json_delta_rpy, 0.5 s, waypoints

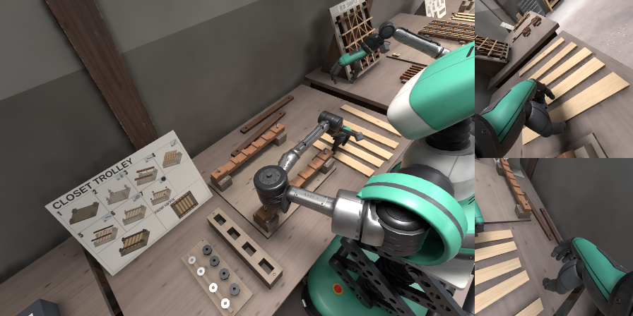R 507 -354 214, 0 1 -100, 82 58 0, 50, tips 15 15 124, 21 79 125, 4 79 125, -13 80 121, -27 81 110. L 369 -144 51, -1 0 -100, 4 100 0, 35, tips 15 -12 124, 15 -81 125, 6 -44 75, -10 -40 66, -22 -39 60. Base. Camera 127 580 758, 54 -41 -73, -69 -72 -10

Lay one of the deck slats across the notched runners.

{"right": {"position": {"x": -0.2, "y": 0.0, "z": 0.2}, "thumb": {"thumb_x": 0.0, "thumb_y": 0.1, "thumb_z": 0.0}, "ring": {"ring_x": 0.0, "ring_y": -0.4, "ring_z": 0.5}, "little": {"little_x": 0.0, "little_y": -0.4, "little_z": 0.0}}, "left": {"position": {"x": 0.5, "y": 2.0, "z": -36.1}, "rotation": {"roll": -0.2, "pitch": -0.6, "yaw": 0.1}, "thumb": {"thumb_x": 0.0, "thumb_y": 0.1, "thumb_z": 0.0}, "middle": {"middle_x": 0.0, "middle_y": -0.1, "middle_z": -0.7}, "ring": {"ring_x": 0.0, "ring_y": 0.0, "ring_z": 0.1}, "little": {"little_x": 0.2, "little_y": 0.0, "little_z": 0.0}}}
